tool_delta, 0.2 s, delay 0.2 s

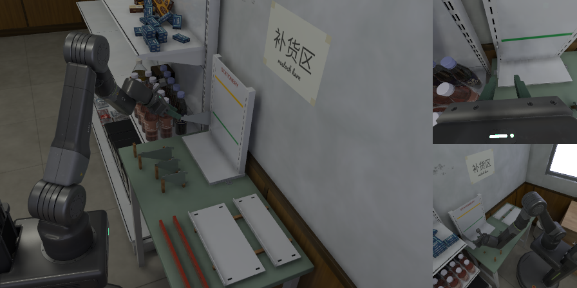R -116 886 1329, 70 65 31, 41 0 -91, 40. Base. Camera 1884, 4 62 79, 100 -6 0

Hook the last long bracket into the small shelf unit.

R427550445500500500500 B500500500
